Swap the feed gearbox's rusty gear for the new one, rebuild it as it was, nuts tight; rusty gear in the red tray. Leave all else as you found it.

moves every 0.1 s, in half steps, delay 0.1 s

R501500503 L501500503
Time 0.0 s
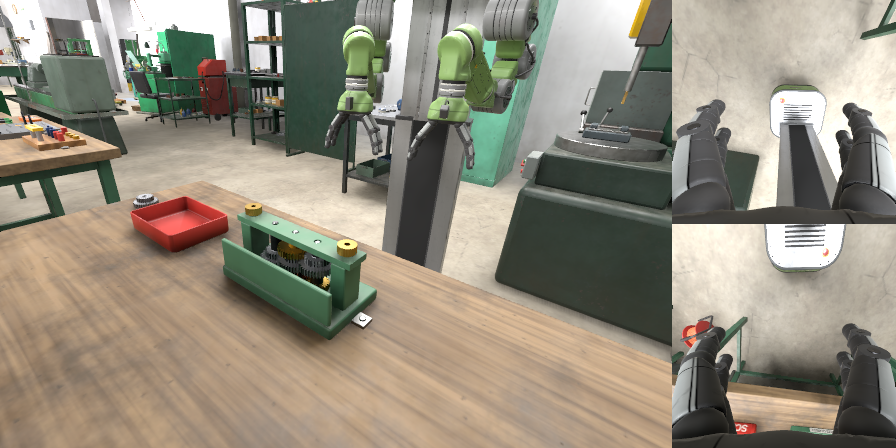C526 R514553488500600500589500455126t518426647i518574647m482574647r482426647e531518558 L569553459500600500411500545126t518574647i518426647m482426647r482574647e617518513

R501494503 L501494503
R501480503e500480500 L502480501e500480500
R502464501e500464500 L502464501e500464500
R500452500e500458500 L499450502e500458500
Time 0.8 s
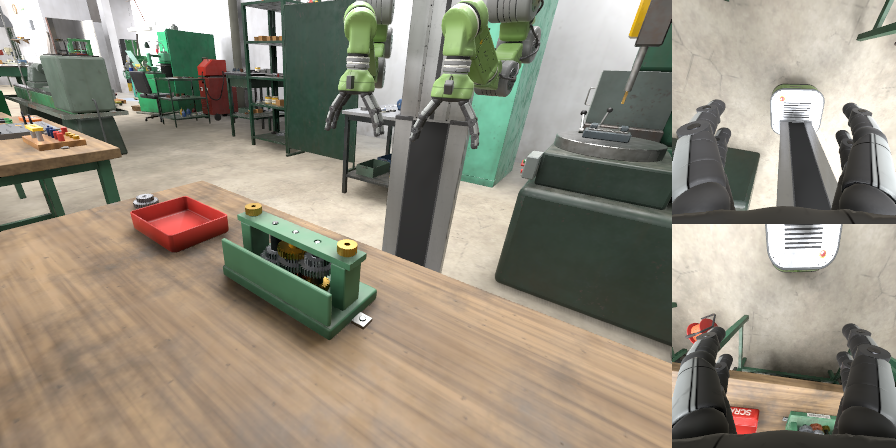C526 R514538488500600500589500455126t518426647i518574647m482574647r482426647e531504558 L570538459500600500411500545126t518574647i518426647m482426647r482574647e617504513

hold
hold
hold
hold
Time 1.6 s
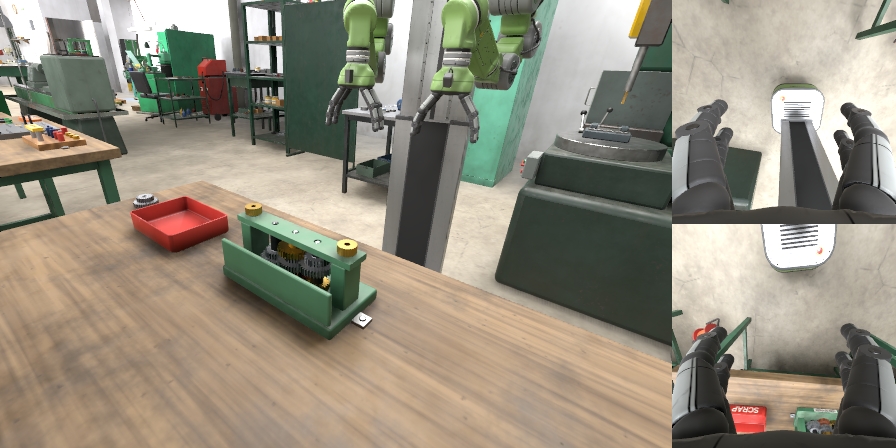C526 R513537484500600500580500440118t518433647i518567647m482567647r482433647e530502553 L567537456500600500413500549118t518567647i518433647m482433647r482567647e614501510

R479502427500590500500t500509499i500490499m500490499r500510499 L454502437500526500500t500491500i500511500m500511500r500489500
R475500420498600499500t500506500i500489500m500489500r500511500 L450502431499528502500t500494500i500511500m500511500r500489500
R475500420497602501500t500505500i500489500m500489500r500511500 L451500432497528501500t500495500i500511500m500511500r500489500
R477500422497602501500t500505500i500488500m500488500r500512500 L453500434497528501500t500495500i500511500m500511500r500489500
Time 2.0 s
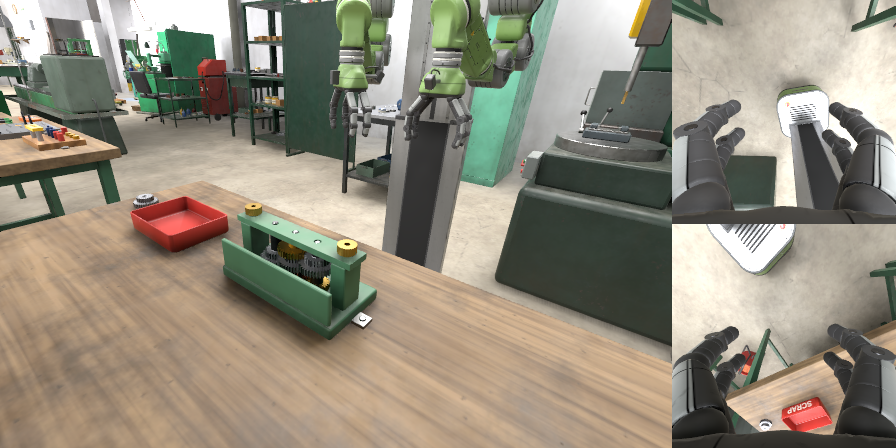C526 R508538467500600501520501402094t518443647i518553647m482553647r482447647e525503537 L557538442501600501424500565094t518557647i518447647m482447647r482553647e604500497

R476500424497600501500t500507500i500489500m500489500r500511500e480494426 L454500435499528502500t500493500i500511500m500511500r500489500e455480444
R474500423497600501500t500508500i500489500m500489500r500511500e480484430 L458500432499528502500t500492500i500511500m500511500r500489500e459470445
R476502430497600501500t500508500i500488500m500488500r500512500e481480439 L466502438497528501500t500492500i500511500m500511500r500489500e465468452
R480506469497602501500t500509500i500488500m500488500r500512500e487498472 L498506467497528503500t500491500i500512500m500512500r500488500e492486482
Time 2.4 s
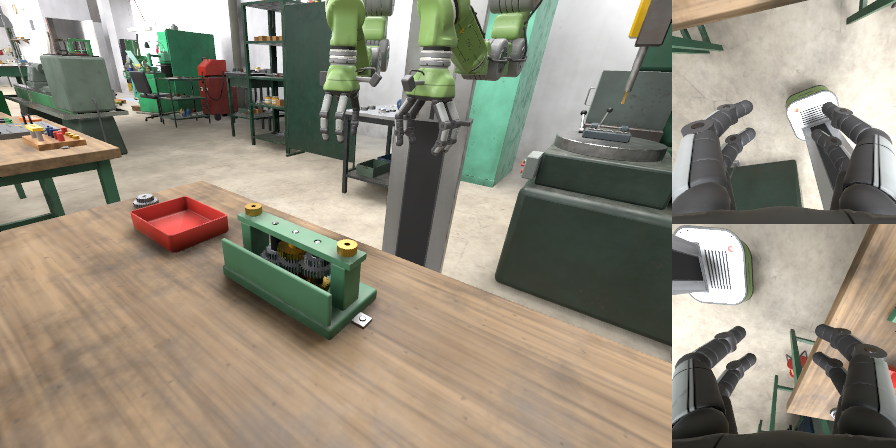C526 R502538450500600501446501416071t518452647i518540647m482540647r482460647e521499521 L547538427501600501440500580071t518547647i518460647m482460647r482540647e594493485

R487508510497598501500t500509500i500488500m500488500r500512500e496520505 L528508500497526503500t500491500i500512500m500512500r500488500
R500506539497580501500t500509500i500494500m500494500r500505500e502528527 L539506526497522501500t500492500i500506500m500506500r500494500
R509500544497558501500t500511500i500494500m500494500r500506500e505520530 L534500533499516502500t500489500i500506500m500506500r500494500
R506498528498530499500t500512500e504510517 L520500521500508500500t500488500
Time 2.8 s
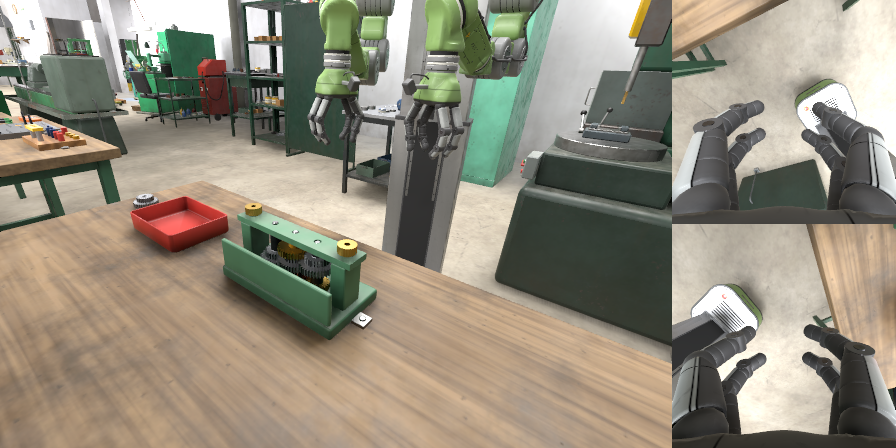C526 R501540455500600500408500462049t518464647i518529647m482529647r482470647e521503525 L553540429499600500454500589050t518536647i518470647m482470647r482530647e599494490

R501502509t500504499i500492498m500492498r500508498e501504503 Lt500496499i500508498m500508498r500492498
Rt500516495i500473491m500473491r500527491e500500496 Lt500484495i500526491m500526491r500474491
Rt500502500i500498500m500498500r500502500 Lt500497499i500503499m500503499r500497499
Rt500512498i500489497m500489497r500511497 Lt500487497i500512496m500512496r500488496
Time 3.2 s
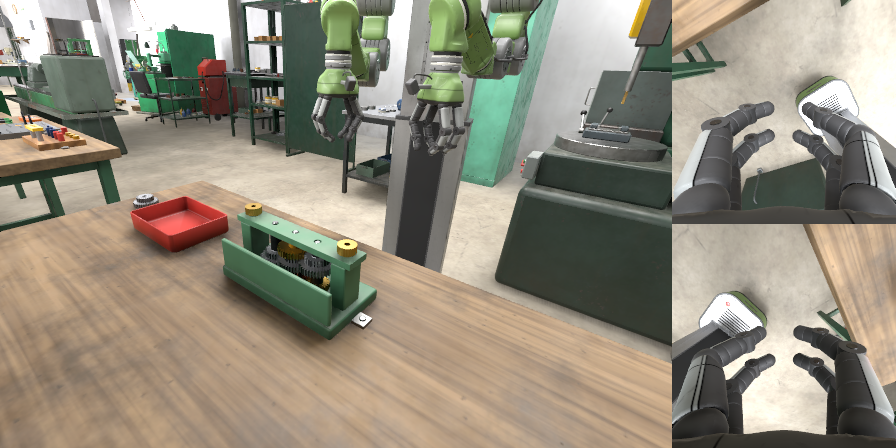C526 R501540455501600500406501465018t518478644i518512643m482512643r482488643e521504526 L554540429500600500455500589018t518522644i518487642m482487642r482513642e600494490

R502496505499500502500t500496502i500514504m500514504r500486504 Lt500504502i500487504m500487504r500513504
L505496508i500489503m500489503r500511503
L505494508
L502496505
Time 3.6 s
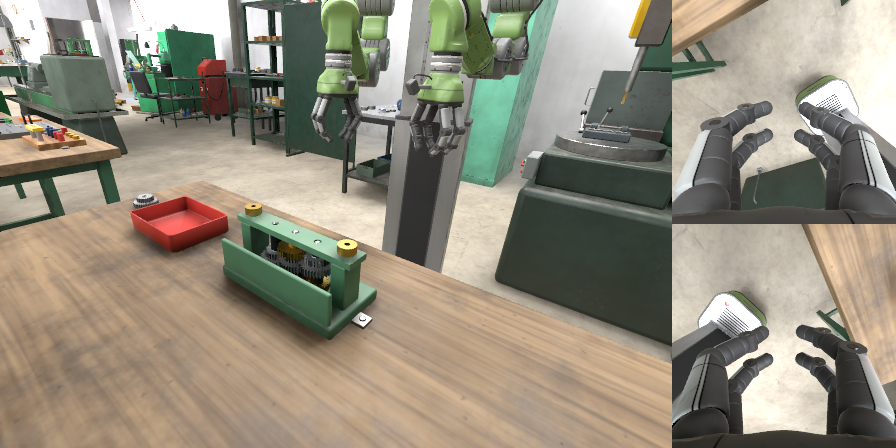C526 R501540456500600500406500465034t518475646i518524647m482524647r482475647e521504526 L555539430500600500455500589033t518525646i518476646m482476646r482524646e600494490

L501500503
hold
hold
hold
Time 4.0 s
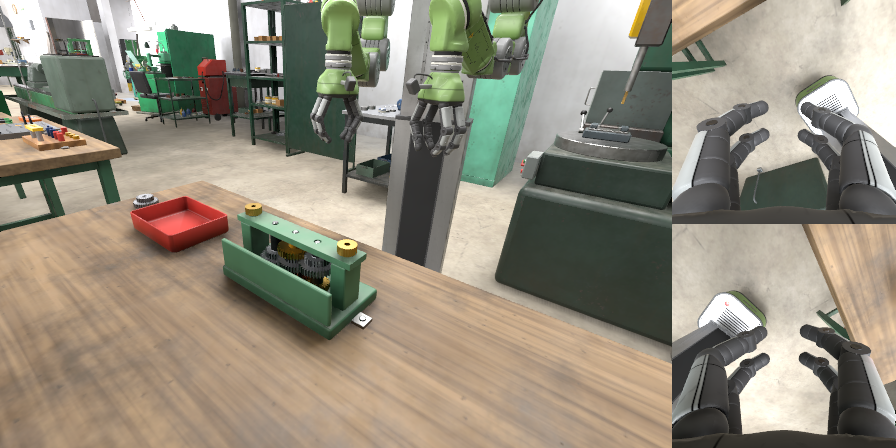C526 R501540456500600500406500465036t518474646i518526647m482526647r482474647e521504526 L554540430500600500455500589035t518526646i518475646m482475646r482525646e600494490

B503501499
B509504497
B517506495
B524509492
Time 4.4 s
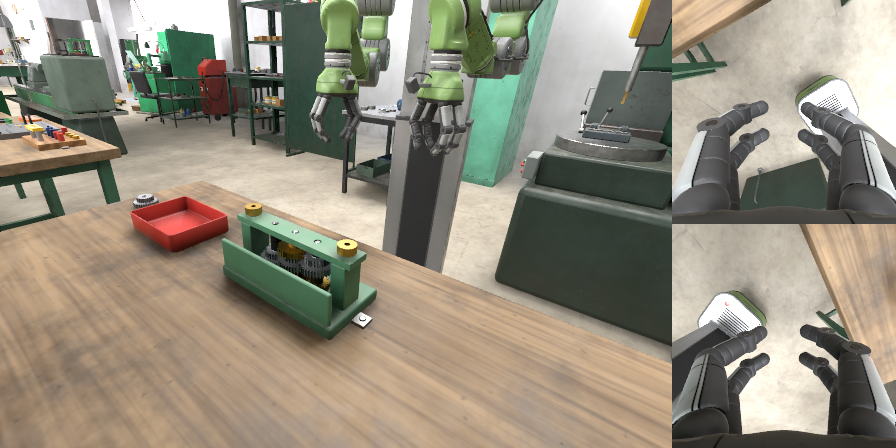C526 R500540454500600499406500466036t518474646i518526647m482526647r482474647e521504522 L553539428500600499456501590035t518526646i518475646m482475646r482526646e599494486

B531511490
B537514489
R501500496 B542515488
B546517486
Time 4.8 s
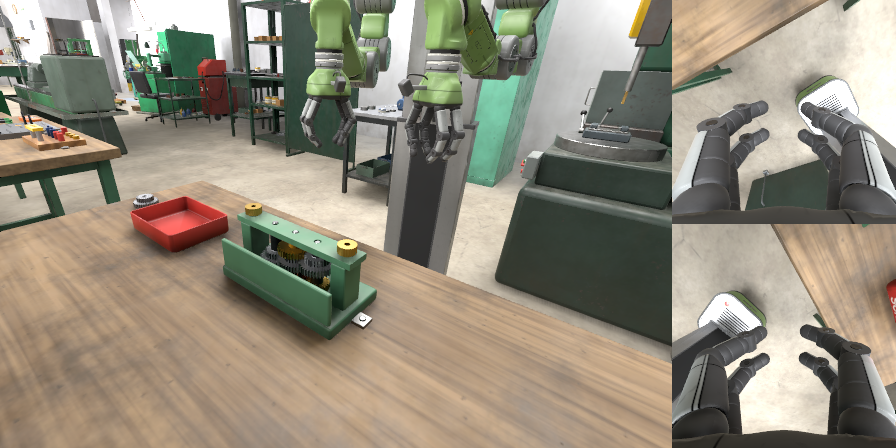C526 R494540439500600500405500469036t518474646i518526647m482526647r482474647e518504508 L547540411500600500459500591035t518526646i518475646m482475646r482526646e595494469

B550518484
B552519483
B554519483
B555520483
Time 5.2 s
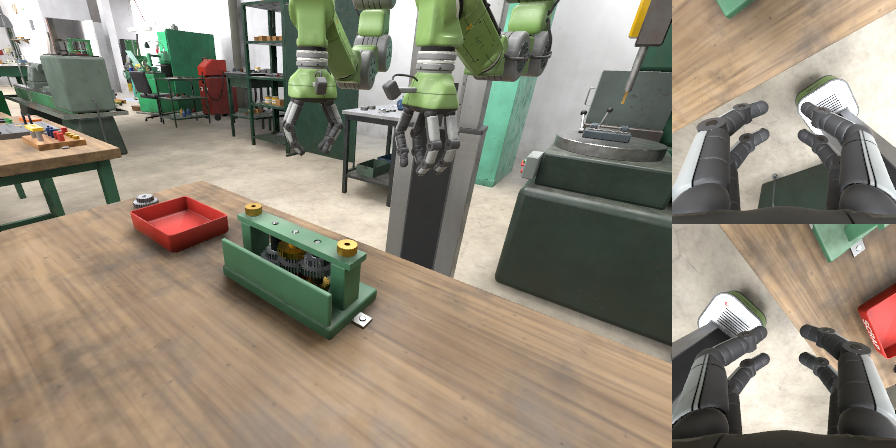C526 R486540419500600500403500474036t518474646i518526647m482526647r482474647e512504487 L537540389500600500463500593035t518526646i518475646m482475646r482526646e587494445

B555520483
B553519483
B551518484
B548517485
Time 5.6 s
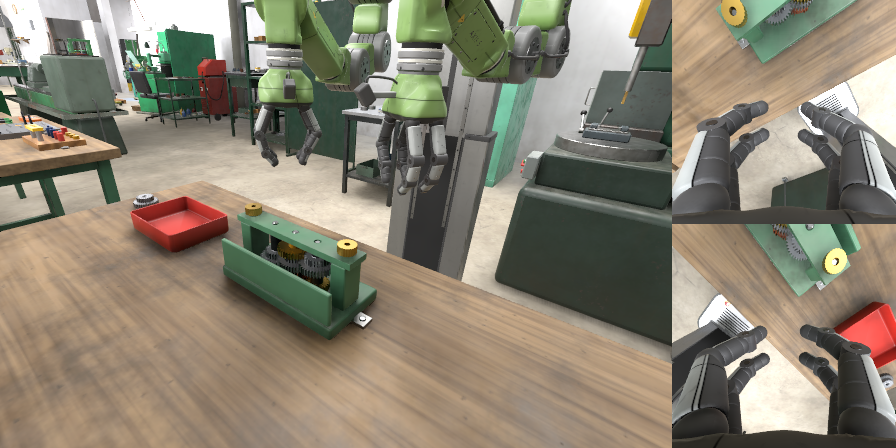C526 R475540399500600500402500479036t518474646i518526647m482526647r482474647e506504466 L525540366500600500468500595035t518526646i518475646m482474646r482526646e578494420

B544516486
B539515488
B534513490
B527510491
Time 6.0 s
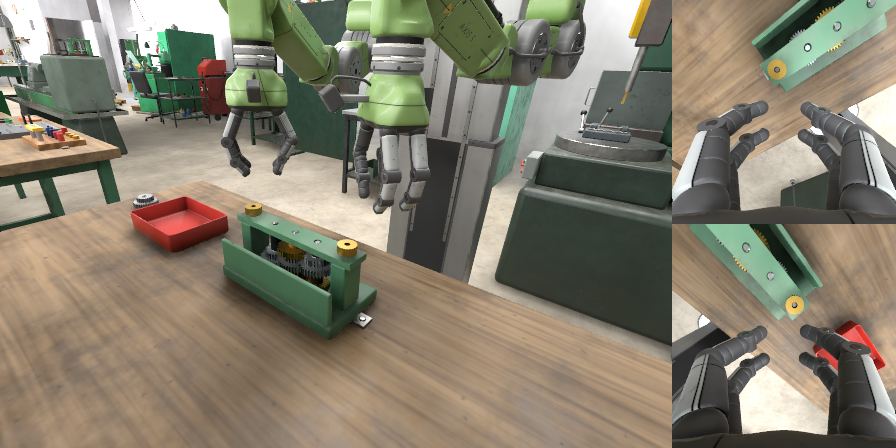C526 R467540385500600500401500483036t518474646i518526647m482526647r482474647e500504451 L515540350500600500472500596035t518526646i518474646m482474646r482525646e571494402

B521507493
B514505496
hold
hold
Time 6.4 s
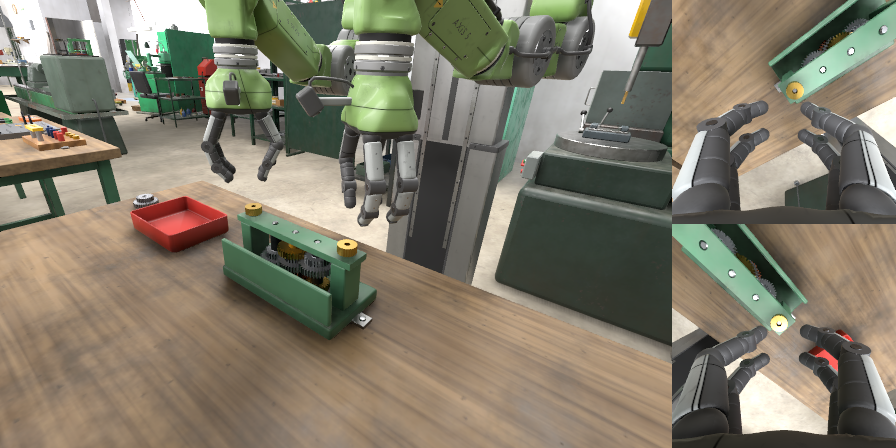C526 R464540379500600500401500484036t518474646i518526647m482526647r482474647e498503445 L511540344500600500473500596035t518526646i518474646m482474646r482525646e568494395

hold
hold
hold
hold
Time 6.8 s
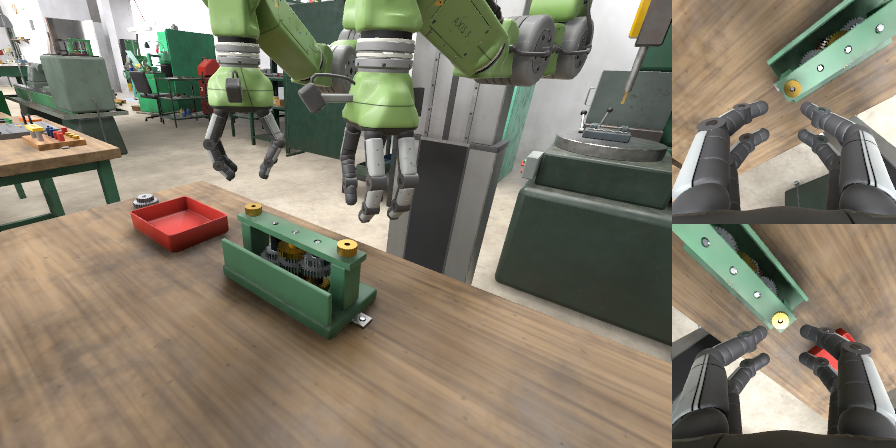C526 R464540381500600500401500484036t518474646i518526647m482526647r482474647e498504445 L512539345500600500473500596035t518526646i518474646m482474646r482525646e568494395

R509524505500508500500 L492526505500516500500
R518546515500518500500 L487548516500530500500e500508506
R516558515500518500500 L492558516500528500500
R508556507500514500500 L498556510500522500500
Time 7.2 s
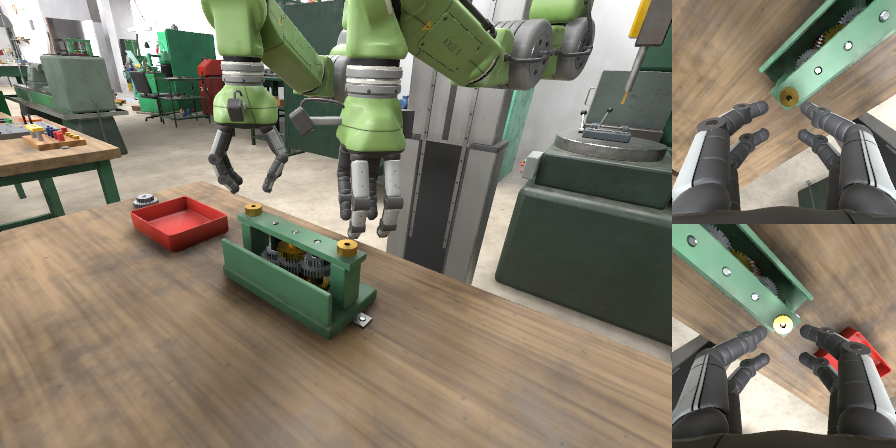C526 R466549382500600500400500494036t518474646i518526647m482526647r482474647e499511448 L510549347501600500489500599035t518526646i518474646m482474646r482526646e568496396

R503540503500512500500e497532497 L501540503499516502500e502506501
R502520501500510500500 L500522500501510503500
hold
R501500503500502500500 L502502501500502500500
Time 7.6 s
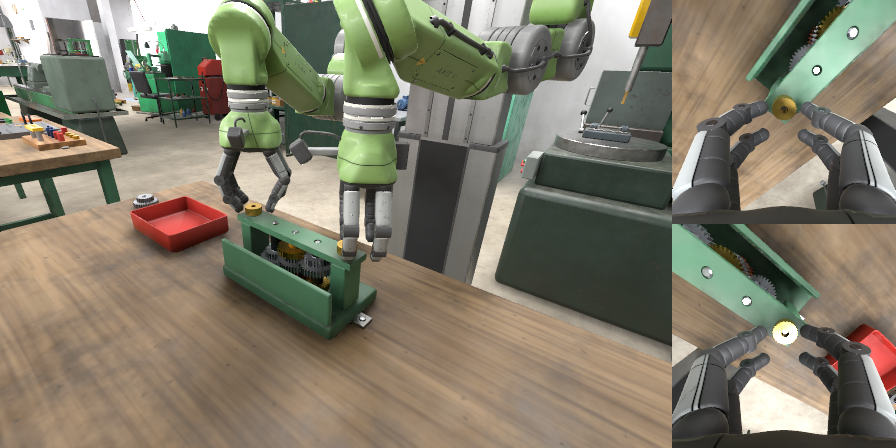C526 R467555382500600500400500501036t518474646i518526647m482526647r482474647e499518447 L509555347500600501497499600035t518526646i518474646m482474646r482526646e568497396

R501498503
hold
hold
hold
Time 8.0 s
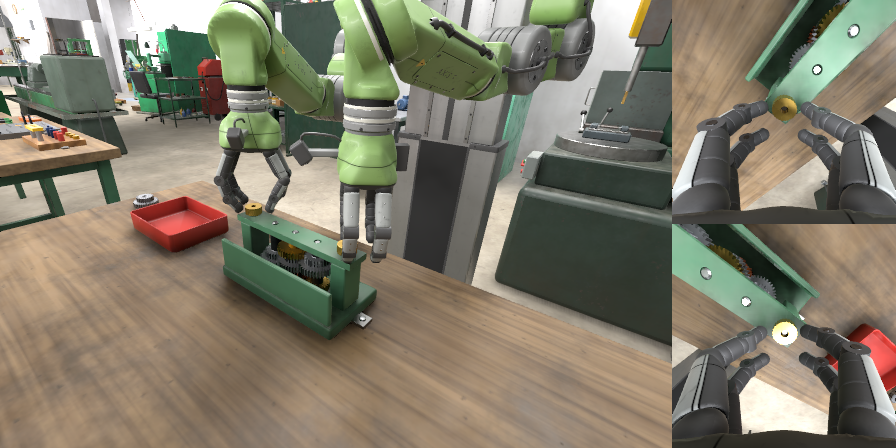C526 R467555382500600500400500501036t518474646i518526647m482526647r482474647e499518447 L509555347500600501498499600035t518526646i518474646m482474646r482526646e568497396

L500498500
R503500503 L501500498e497490497
L500500500e499490497
R501498503 Le498496499
hold
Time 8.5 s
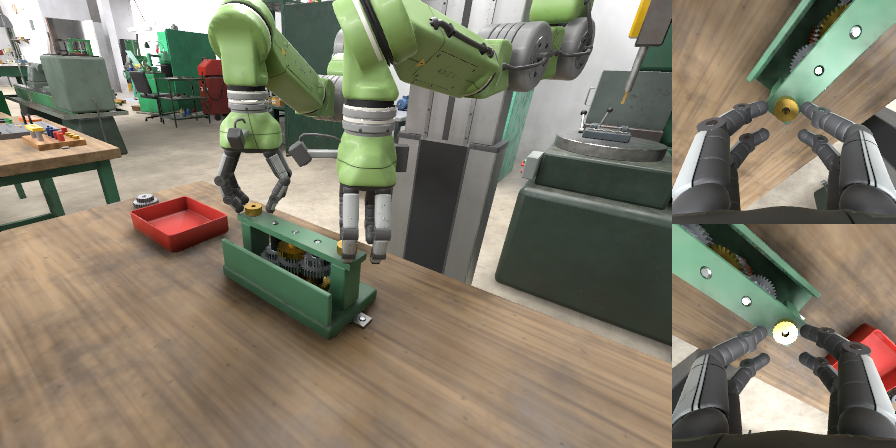C526 R467555382500600500400500501036t518474646i518526647m482526647r482474647e499518447 L509555347500600501498499600035t518526646i518474646m482474646r482526646e568496396

hold
R500498500t500505500i500494500m500494500r500506500 L502496501t500495500i500505500m500505500r500495500
R498496499498500499500t500511500i500489500m500489500r500511500 L500496500t500490500i500511500m500511500r500489500
Rt500511500i500488500m500488500r500512500 L500496500497500501500t500489500i500511500m500511500r500489500
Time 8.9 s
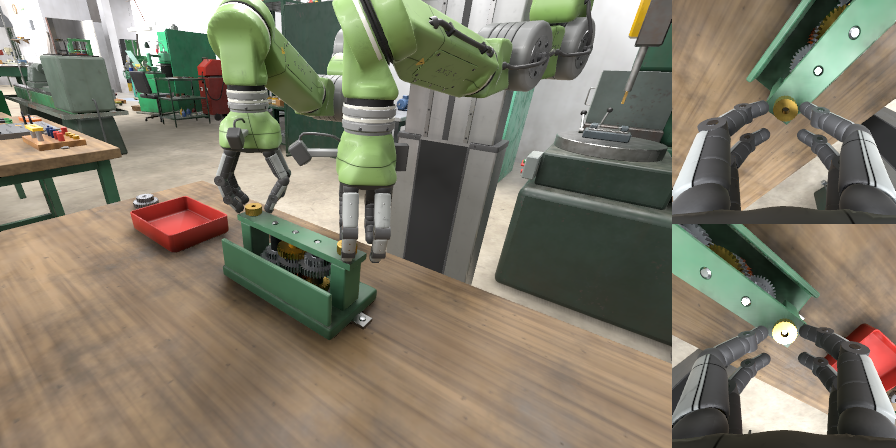C526 R466554382500600500400500501026t518479646i518521647m482521647r482479647e499518447 L509555347500600501498499600027t518522647i518479646m482479646r482521646e568496396

R499498502500498500500t500503500i500497499m500498499r500503499 L501498503497498501500t500499500i500505500m500505500r500495500
R499498502499488502500t500514493i500477489m500481490r500519490 L501498503500488500500t500488495i500515493m500513494r500487494
R497500501499476502500t500529483i500458473m500463475r500537475 L501500503500476500500t500473485i500536478m500532480r500468480
R496498500500460500500t500539474i500448459m500456464r500544464 L500498506500460500500t500461475i500550461m500544464r500456464
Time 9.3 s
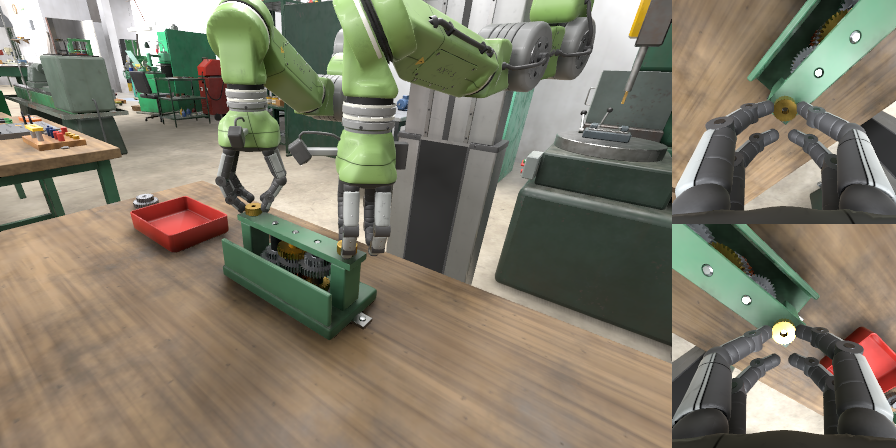C526 R466555382500600500400500492021t519481646i518519646m482505640r482495640e499518447 L509555347500600500489500599021t518520646i518483646m482494641r482505641e568496396

R494496500500448500500t500538475i500449460m500465471r500535471 L500496511500446500500t500461475m500536471r500464471
R492496499500442500500t500539474i500447459m500463471r500537471 L498496510500442500500t500460474i500551460m500537471r500463471
R492496499500444500500t500539475 L498496510500444500500t500460475
R494496500499466502500 L500496506500466500500
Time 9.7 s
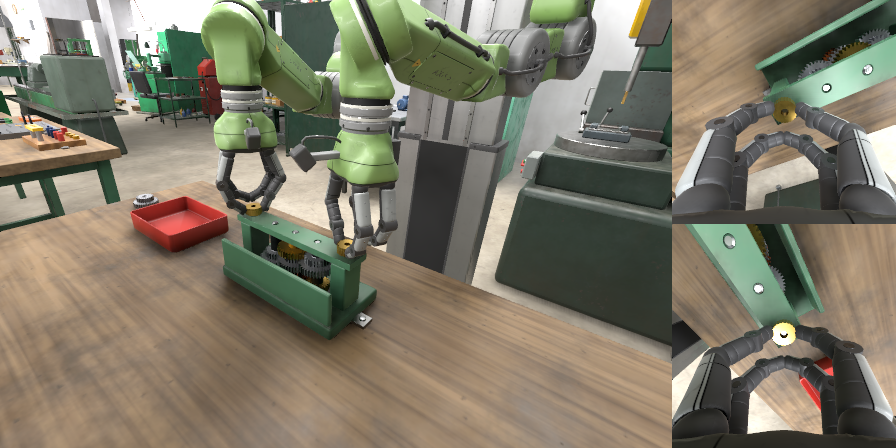C526 R464555382501600500412501452020t519482645i518519646m482505640r482496640e498516447 L508555349500600500450500586020t518518645i518483646m482495640r482504640e568499397

L500496504500488500500
R499496502 L501496503
R499496502498500499500
hold
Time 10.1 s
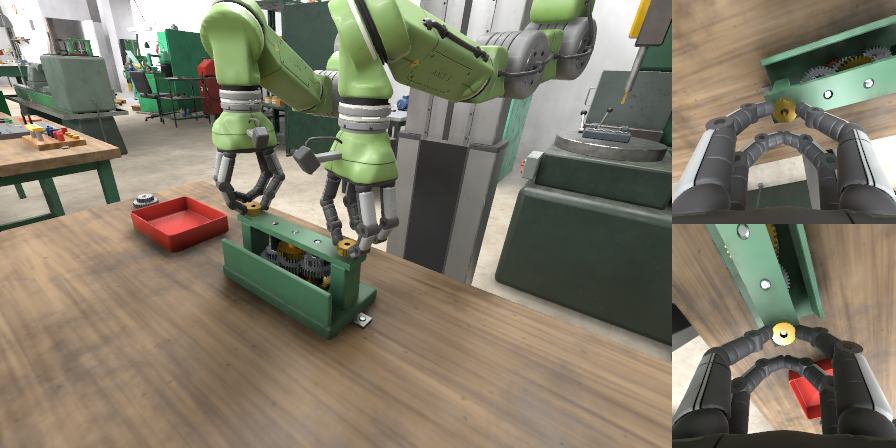C526 R464555381500600500415500447020t519482645i518518646m482505641r482496640e498516447 L508555349500600501445500584020t518518646i518483646m482495641r482504641e568499397

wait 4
L500494504
hold
hold
R495496496500456500500t499535480i501452467m500468477r500532477 L496494509497454501500t500465480i500547467m500532477r500468477
R491496490500408500500t499530485i501458475m500474484r500526484 L490494513497406501500t500470485i500541475m500526484r500474484
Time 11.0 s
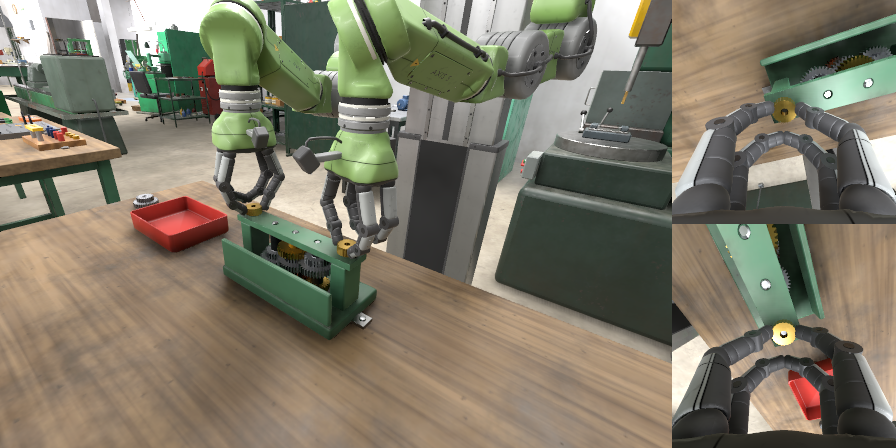C526 R464555381500600500417500444020t519482645i518518646m482505641r482496641e498515446 L508555349501600500442500581020t518518646i518482646m482495641r482504641e568499397

R490496487499390502500t499527487i501462479m500478487r500522487 L487494512499390502500t500473488i500537479m500522487r500478487
R493496484497388501500t500524489i501465482m500480489r500519489 L484494509502388501500t500476489i500535481m500519489r500481489
R496496483500388500500t500523490i501467484m500482491r500517491 L482494508500388500500t501478490i500533483m500517490r500483490
R498496482500388500500t500522490i501469485m500484491r500516491 L481494505499388502500t501479491i499532484m500516491r500484491
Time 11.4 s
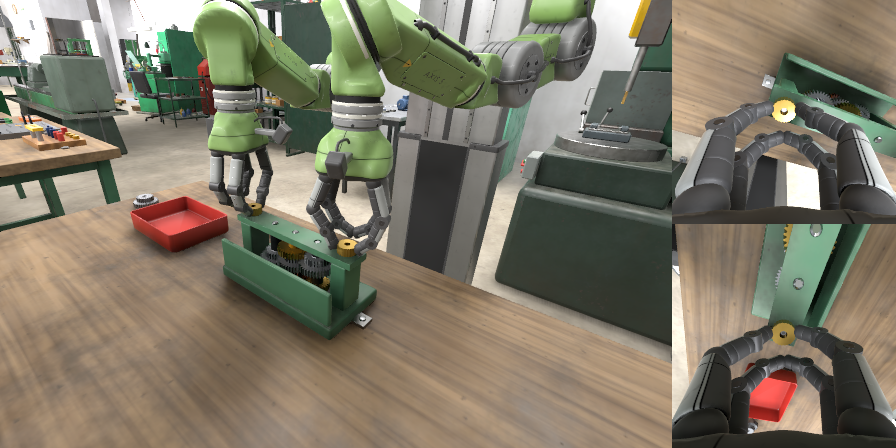C526 R462554378500600500486500401021t519481646i518518646m482505642r482495641e497511444 L505554351501600500401501511021t518518646i518481646m482495641r482505641e566503396

R504496484498390499500t499521491i501471486m500485492r500515492 L480496501499388502500t500480491i499531485m500515492r500485492
R508496484498388499500i501472487r500514493 L480496496500388500500t500481492i499530486m500514493r500486493
R510498487498390499500t500521491i501473488m500486493r500513493 L483494493500390500500t500482492m500513493r500487493
R511496487498390499500t500521491i501473488 L485494490499388502500t500483493i500529486
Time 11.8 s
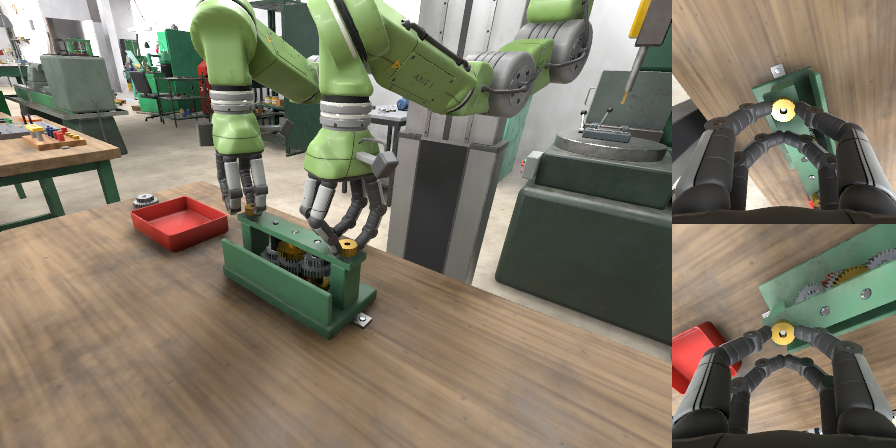C526 R463554375500600500565500424021t518481646i518518646m482505642r482495642e497507442 L502554350501600500426501433021t519518646i518480647m482495642r482505642e562507394

R514496491500388500500i501473488m500487493r500513493 L487496489499388502500m500513494r500487494
R517498494499388502500t500520491i501473488 L491494486499388502500i500529487m500512494r500488494
R518498498498390499500t500520492i501473488r500512494e509480505 L493494484500388500500
R517496500498390499500i501474488e508476507 L496496483500390500500
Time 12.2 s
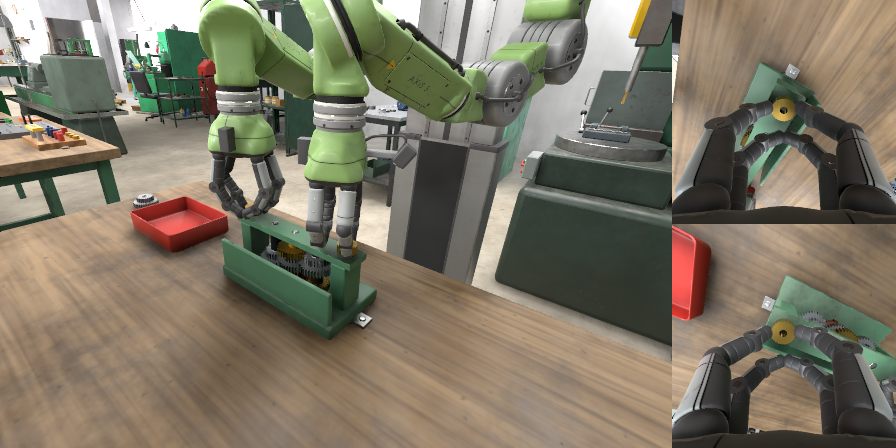C526 R466554373500600500600500498022t519481646i518518646m482505642r482495642e498504443 L501554347500600500501500400021t519518646i518481647m482494642r482505642e560510392

R518498505500388500500i502473488 L499496485498388499500
R516498508500388500500t499519492i502473488m500488494 L504494484498388499500
R513498511500388500500i502473488 L506494485499388502500
R512498513500388500500i502473488 L509496488499388502500
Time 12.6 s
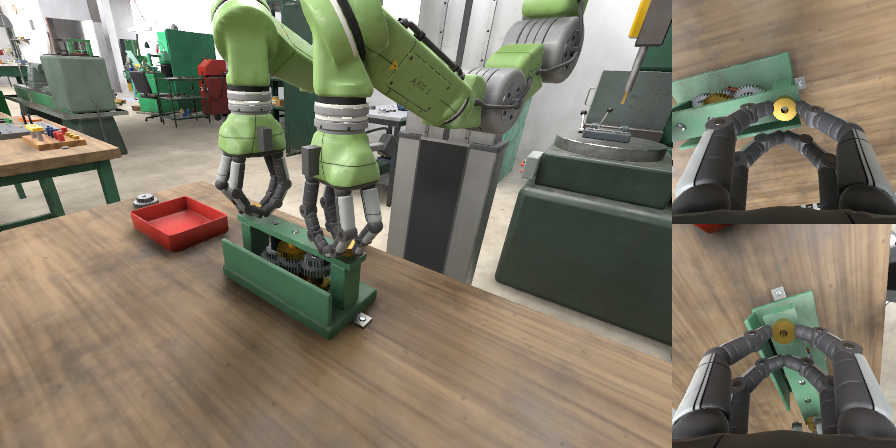C526 R470554375500600500568500573022t519481646i518519647m482505642r482495642e501500446 L502554344500600500575500434021t520519647i518482646m482494642r482505642e560513390

R509498514500388500500i502473488 L513496490500388500500
R504498517500388500500i502473488e503494508 L514496492500388500500t499480492i500525488e505504498
R502498518500388500500i502473488e504504512 L516496498498388499500e507500503
R498498516500388500500i502473488e502504511 L516496502498388499500
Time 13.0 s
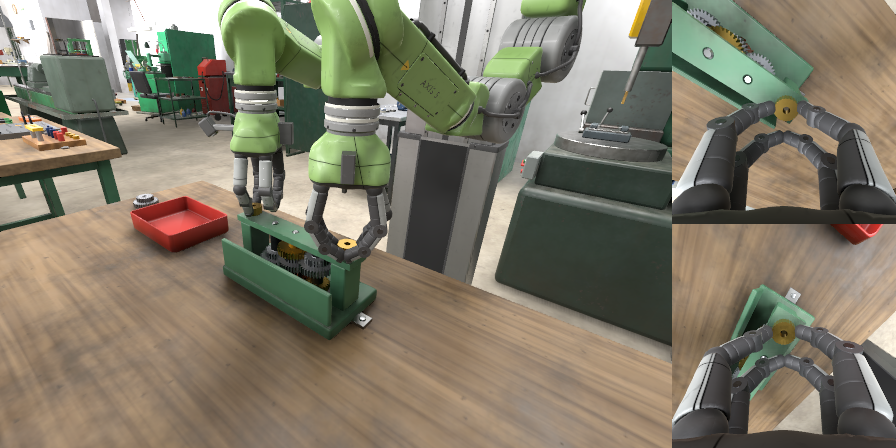C526 R471554378500600500490500599022t518481646i518519647m482506642r482495642e502499449 L505554343500600500599500513021t519521647i518483646m482494642r482505642e561515390

R494498515500388500500i502473488 L516496504499386502500
R492498514500388500500i502473488 L514496508499386502500
R489498511500388500500i502473488 L513496511500386500500
R488498508500390500500i502473488e494516500 L509496514500388500500
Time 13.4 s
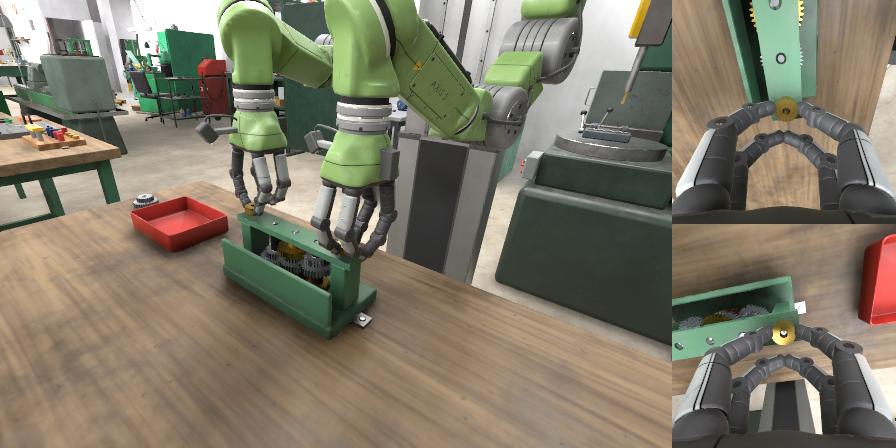C526 R469554381500600500419500558021t518481646i518519647m482506642r482495642e502497451 L508554345500600500556500583021t519521647i518483646m482494642r482505642e563519391

R487498506500394500500i502473488e493520495 L505496515500394500500
R486498503499400502500i502473488e493492495 L502496516500402500500
R491498501499432502500i502473488e496476499 L501496513500432500500
R497498501500472500500i502473488 L500496506499472502500
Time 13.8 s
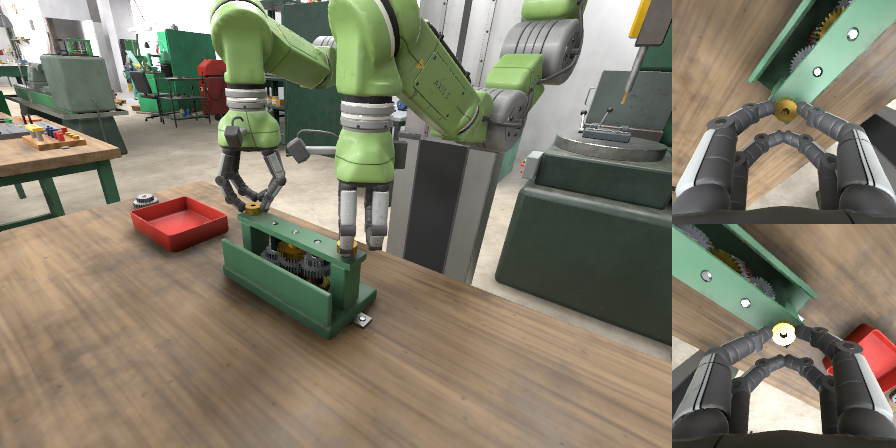C526 R466554382500600500401500486021t518481646i518519647m482506642r482495642e501497451 L509554347501600500484500599021t518520647i518483646m482494642r482505642e564519393

Ri502473488 L501496503499494502500
Rt500516494i502478491m500492496r500508496
Rt500509497i502487496m500500501r500499501 L501498503
Ri502487496m500501501
Ri502487496
